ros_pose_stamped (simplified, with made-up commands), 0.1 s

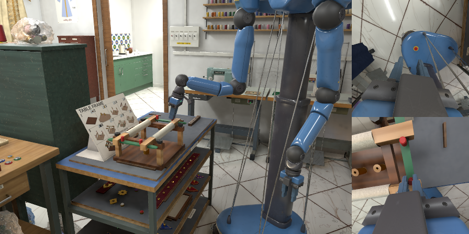R 391 -438 958, 13 -24 -96, -87 -50 0, 15. L 175 213 678, 0 0 -100, 0 -100 0, 38. Base. Camera 1280 782 1436, -57 -76 -30, -80 60 0
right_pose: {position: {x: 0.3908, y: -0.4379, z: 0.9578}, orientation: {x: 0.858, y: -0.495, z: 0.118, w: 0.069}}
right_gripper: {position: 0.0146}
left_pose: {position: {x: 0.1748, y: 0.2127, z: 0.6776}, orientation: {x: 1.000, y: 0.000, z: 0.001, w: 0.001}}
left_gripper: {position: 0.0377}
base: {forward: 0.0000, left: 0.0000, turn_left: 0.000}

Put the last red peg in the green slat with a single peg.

right_pose: {position: {x: 0.3909, y: -0.4379, z: 0.9496}, orientation: {x: 0.858, y: -0.496, z: 0.116, w: 0.068}}
right_gripper: {position: 0.0005}
left_pose: {position: {x: 0.1752, y: 0.2124, z: 0.6778}, orientation: {x: 1.000, y: 0.000, z: 0.001, w: 0.000}}
base: {forward: 0.0001, left: 0.0001, turn_left: 0.000}
